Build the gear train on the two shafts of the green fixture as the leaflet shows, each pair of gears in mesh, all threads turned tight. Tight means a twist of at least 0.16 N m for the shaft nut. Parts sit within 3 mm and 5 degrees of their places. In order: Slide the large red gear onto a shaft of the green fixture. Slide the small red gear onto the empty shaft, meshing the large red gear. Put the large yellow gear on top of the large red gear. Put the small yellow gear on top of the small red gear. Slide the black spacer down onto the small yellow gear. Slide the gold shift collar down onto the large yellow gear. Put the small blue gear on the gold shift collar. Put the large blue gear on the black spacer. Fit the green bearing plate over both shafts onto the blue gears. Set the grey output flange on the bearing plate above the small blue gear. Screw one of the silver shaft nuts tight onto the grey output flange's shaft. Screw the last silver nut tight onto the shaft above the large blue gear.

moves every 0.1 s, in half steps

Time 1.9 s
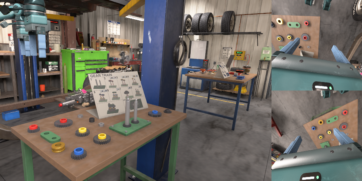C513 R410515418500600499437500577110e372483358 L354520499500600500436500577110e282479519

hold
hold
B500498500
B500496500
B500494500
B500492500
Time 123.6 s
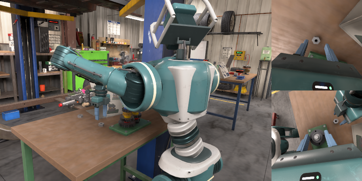C513 R487576495460582459429501571051e569521561 L451604502500600500549500587057e425517439

hold
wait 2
R506476506
R511454515
R519456545
R521472575
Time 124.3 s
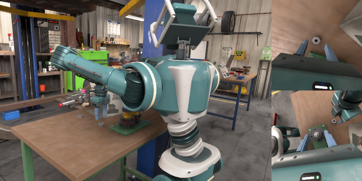C513 R489570497460582459429500571051e575520562 L451604502500600500549500587057e425517439

R523488593500500500500
R523502595
R521512595e554522502
R521516597e548520501 Le504492504
R521520595e540522499
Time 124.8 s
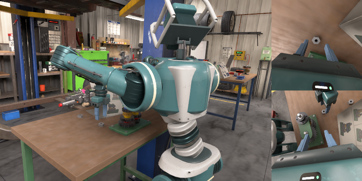C513 R496569525459582459429500571051e591526563 L451604502500600500549500587057e426516439

R519526593e534524500
R519530591e522520498
R516532587
R515528569
R512522549
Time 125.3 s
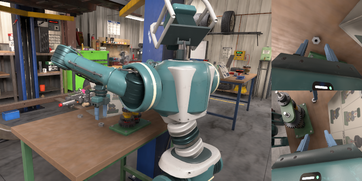C513 R501577548459582459429500571051e597532563 L451604502500600500549500587057e426516439

R504512526
hold
hold
hold
L502510500500514500500
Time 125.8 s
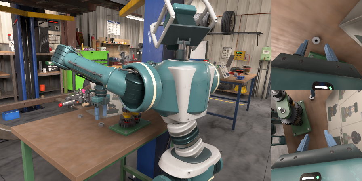C513 R502579551459582459429500571051e598533563 L451604502500600500549500587057e426516439

L502518498500528500500
L502522498500534500500
L502524496500534502500
L502526496500534502500
L502528498500530500500
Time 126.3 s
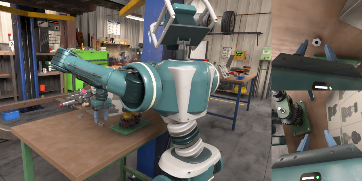C513 R502579551459582459429500571051e598533563 L452609501500600500572500569057e425520440

L502530500500520500500
L500528500500508500500
L500518498
L500506500
hold
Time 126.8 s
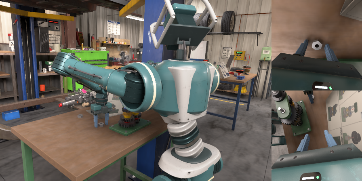C513 R502579551459582459429500571051e598533563 L452615501500600500578500563057e425523441

L502500500500500500462
hold
L500500500
hold
hold
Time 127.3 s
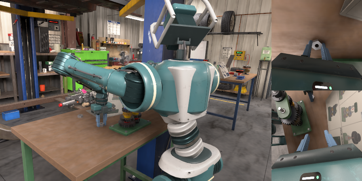C513 R502579551459582459429500571051e598533563 L452615501500600500578500563030e425523441

hold
hold
hold
L502474500500496500500
L504446500500492500500
L512424499500480500500e505454484
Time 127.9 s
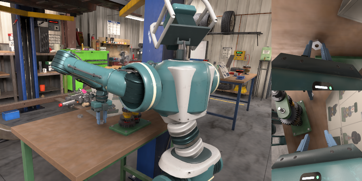C513 R502579551459582459429500571051e598533563 L452609501500600500576500565029e425520440

L522416496500470500500e509448485
L530412498500466500500e513448489
L536414495500464500500e515450489
L542416495498464500500e518452493
L548416495498464498500e522452496
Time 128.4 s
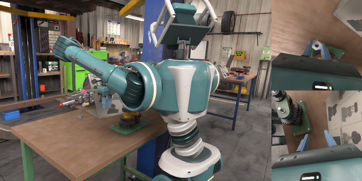C513 R502579551460582459429500571051e598533563 L460588500500600501555500584029e429506437

L552418494500464498500e526450498
L556424494500464500500
L556434492500464500500
L558444494500466500500
L558458494500466498500
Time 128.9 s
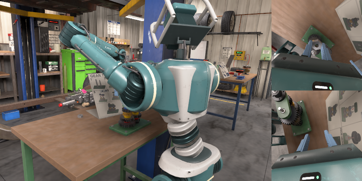C513 R502579551459582459429500571051e598533563 L474568499500600501523500597029e436493437

L560472494498464498500
L560488494500464500500
L558500494500464500500
L550510494500468498500
L538516495500474498500
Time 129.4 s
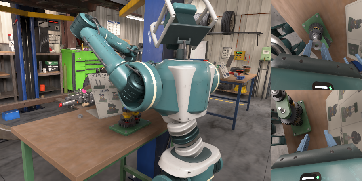C513 R502579551459582459429500571051e598533563 L490563497500600500490500600029e445486442

R500500500 L522512496500486500500
L510504499500496500500
L504502500
hold
hold
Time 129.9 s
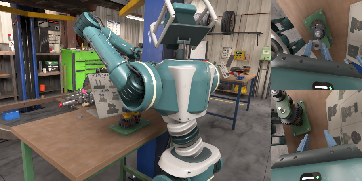C513 R502579551459582459429500571051e598533563 L494566496500600500481500598029e447485444

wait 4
L492502499
L476506496
L469512494
L478518496
L488518499
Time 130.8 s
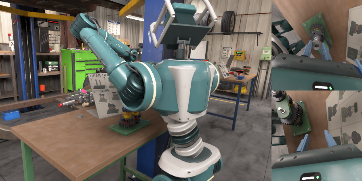C513 R502579551459582459429500571051e598533563 L489568495500600500482500598029e444487442

L496516500
L500514500
L500512500
L500512500
L500512500
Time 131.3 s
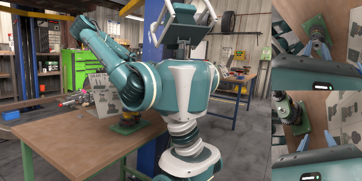C513 R502579551459582459429500571051e598533563 L489572495500600500481500598029e444488443

L500508500
hold
hold
L500504500500532500500
L500506500500566500500
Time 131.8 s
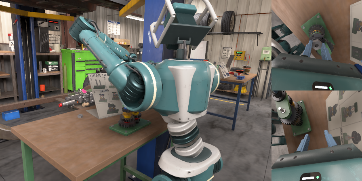C513 R502579551459582459429500571051e598533563 L489573495500600500498500600029e443489443

L500506500500590500500
L500506500500602500500
L500506500500608500500
L500506500500610500500
L500506502500610500500e484528507
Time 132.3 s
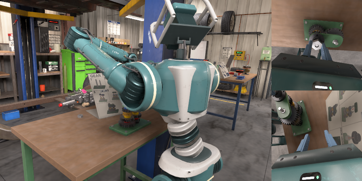C513 R502579551459582460429500571051e598533563 L489573495500600500581500559029e437498445

L500506502500608500500
L500506502500610500500
L500506502500610500500
L502506502500610500500
L502506502500610500500e493524509
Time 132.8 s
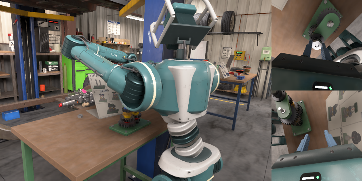C513 R502579551460582460429500571051e598533563 L488573495500600500593500463029e433506446

L502506502500612500500
L504506502500612500500
L504506502500610500500
L504506502500610500500e494522506
L504506502500610500500
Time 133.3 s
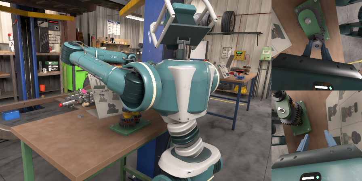C513 R502579551460582460429500571051e598533563 L488573495500600500517500401029e431512448

L504506500500610500500
L506506500500610500500
L506506500500610500500e496520506
L506506500500612500500
L504506498500608500500
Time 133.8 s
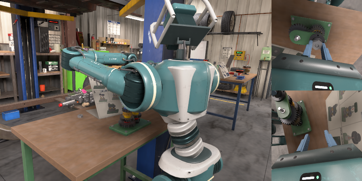C513 R502579551459582459429500571051e598533563 L488573496500600500425500434029e430518449

L504506498500596498500
L504506498500580500500e498514504
L504506498500550500500
L504506498500522498513
hold
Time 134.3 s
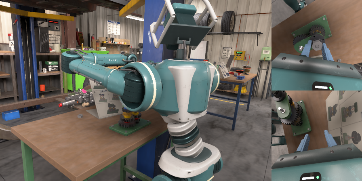C513 R502579551459582459429500571051e598533563 L489574496500600500402500478039e429521450

hold
hold
L500498500500494500500
L500498500500468500500
L500500500500438500500
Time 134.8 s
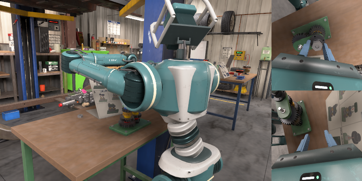C513 R502579551459582459429500571051e598533563 L489574495500600500407500462042e429521450

L500500500500416500500
L500498500500402500500e504478496
L500500500500396500500
L500500500500394500500
L500500500500394500500e506476496
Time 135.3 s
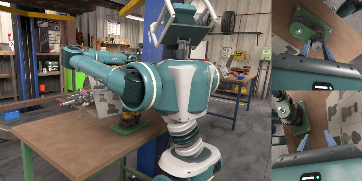C513 R502579551459582459429500571051e598533563 L489574495500600500476500403042e430516449

L500500500500394498500
L500500500500392498500
L498500500500392500500
L500500500500394500500e510472495
L500500500500394500500
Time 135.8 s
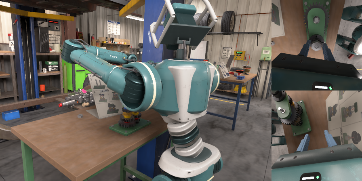C513 R502579551459582459429500571051e598533563 L489574496500600500569500428042e432510448

L500500500500394500500
L500500500500394500500
L500500500500394500500e512470493
L500500500500394500500
L500500500500394500500
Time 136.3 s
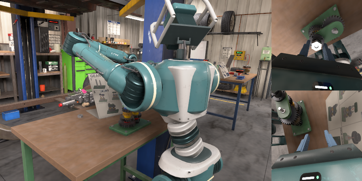C513 R502579551459582459429500571051e598533563 L489574495500600500600500510042e435503446

L500500500500394500500
L500500500500394500500
L500500500500396500500e518468493
L500500500500408500500
L500498500500424500500
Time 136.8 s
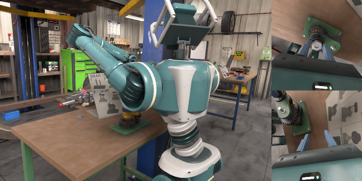C513 R502579551459582459429500571051e598533563 L489574495500600500543500590042e439495445

L500500500500454500500
L500500500500482500479
hold
L500500500500500500500
hold
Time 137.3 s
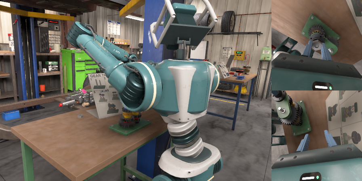C513 R502579551459582459429500571051e598533563 L489574495500600500530500596029e440494444

hold
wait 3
L500500500500532500500
L500500500500566500500
L500500500500588500500
L500500500500602500500e484526505
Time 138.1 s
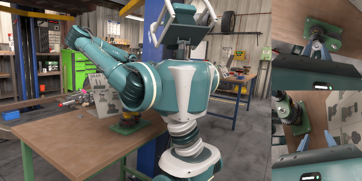C513 R502579551459582459429500571051e598533563 L489574495500600500566500575029e437498445

L500500502500608500500
L500500502500608500500
L502500502500610500500
L502500502500610500500e490524507
L502500502500608500500
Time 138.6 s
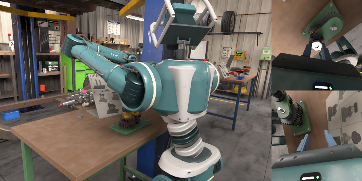C513 R501579551460582459429500571051e598533563 L489574495500600500599500483029e433505446

L502500502500610500500
L502500502500610500500
L504500502500610500500e494520506
L504500502500608500500
L504500500500610500500
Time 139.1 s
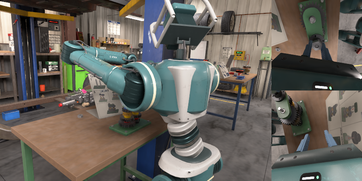C513 R501579551460582459429500571051e598533563 L488574495500600500537500407029e431512448

L504500500500610500500
L504500500500610500500e496518506
L504500500500610500500
L504500500500610500500
L504500500500610500500
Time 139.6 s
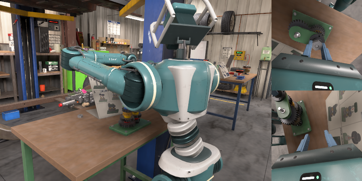C513 R502579551460582459429500571051e598532563 L488574496500600500439500421029e430519449

L504500498500610500500e498516504
L504500498500610500500
L504500498500606500500
L504500498500596500500
L502500498500580500500e500508502
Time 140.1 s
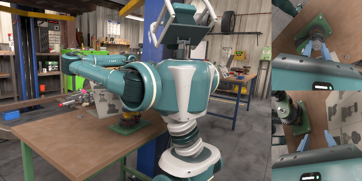C513 R502579551459582459429500571051e598533563 L489574496500600500400500507029e429524451

L502500498500548500500
L502500498500520500512
hold
hold
hold
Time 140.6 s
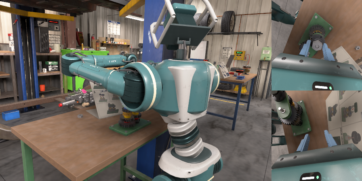C513 R502579551459582459429500571051e598533563 L489574495500600500405500530041e429524451

L500500500500494500500
L500500500500468500500
L500500500500436500500
L500500500500410500500
L500500500500396500500e502480496
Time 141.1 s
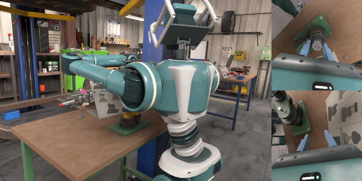C513 R502579551459582459429500571051e598533563 L489574495500600500401500487041e429523450

L500500500500390500500
L500500500500388500500
L500500500500388500500e504480496
L500500500500388500500
L500500500500388500500
